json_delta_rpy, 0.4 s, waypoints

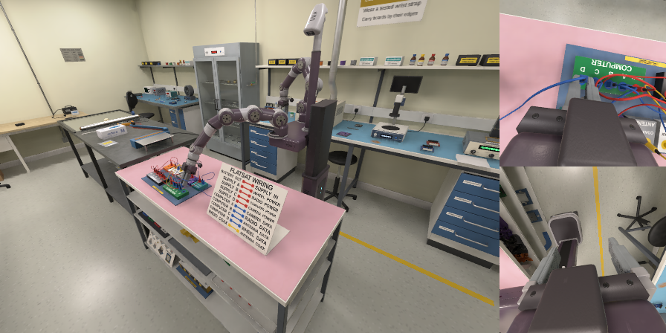R 310 -273 311, 0 0 -100, 0 -100 0, 94. L 392 717 89, 2 57 -82, 100 -4 -1, 14. Base. Camera -634 1268 773, 58 -66 -47, -76 -64 -3

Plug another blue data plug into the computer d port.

{"right": {"position": {"x": 0.1, "y": -0.2, "z": 0.0}, "rotation": {"roll": 0.1, "pitch": -0.1, "yaw": 0.0}}, "left": {"position": {"x": 0.0, "y": 0.0, "z": -2.0}, "grip": 0.00}, "base": {"forward": 0.4, "left": 0.2, "turn_left": 0.0}}
